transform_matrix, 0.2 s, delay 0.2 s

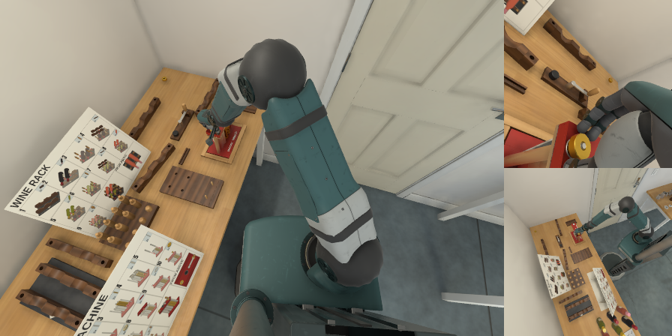R 529 367 197, 19 -12 -97, 59 81 1, 33, tips 15 23 124, 23 71 125, 6 71 125. Base. Head 4 64. Camera 2 177 929, 44 3 -90, 6 -100 0
matrix: -0.787 0.588 0.185 0.529 0.575 0.809 -0.123 0.367 -0.222 0.010 -0.975 0.197; gripper: 0.033; thumb: 0.015 0.023 0.124; index: 0.023 0.071 0.125; middle: 0.006 0.071 0.125
base: 0.000 0.000 0.000
head: 0.065 1.110

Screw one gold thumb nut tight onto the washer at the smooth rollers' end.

matrix: -0.816 0.530 0.231 0.527 0.511 0.848 -0.140 0.367 -0.270 0.004 -0.963 0.195; thumb: 0.016 0.023 0.124; index: 0.024 0.071 0.125; middle: 0.007 0.070 0.125
head: 0.064 1.110
